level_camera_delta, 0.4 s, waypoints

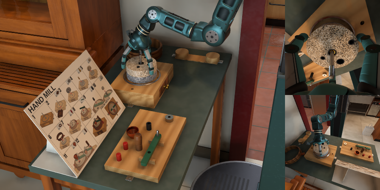R -56 860 1471, -1 100 -1, 100 1 5, 140, tips 0 -79 153, 67 39 153, -67 39 153. Base. Camera 1785, -3 57 82, 100 6 0

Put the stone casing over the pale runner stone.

R499491500500500500504t500498500i503502500m497502500
